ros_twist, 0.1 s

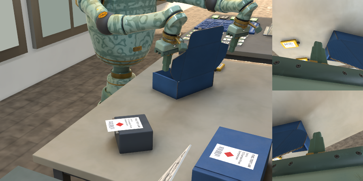R 576 -196 175, -21 3 -98, 0 -100 -4, 0. L 578 234 175, -21 -4 -98, 1 -100 3, 0. Base. Camera 1435 -1025 589, -72 57 -40, 62 78 0

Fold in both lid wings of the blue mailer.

right_twist: {linear: {x: -0.013, y: 0.087, z: 0.004}, angular: {x: 0.01, y: -0.12, z: 0.00}}
right_gripper: {position: 0.000}
left_twist: {linear: {x: -0.014, y: -0.087, z: -0.005}, angular: {x: 0.01, y: -0.12, z: 0.00}}
left_gripper: {position: 0.000}
cmd_vel: {linear: {x: 0.000, y: 0.000}, angular: {z: 0.00}}
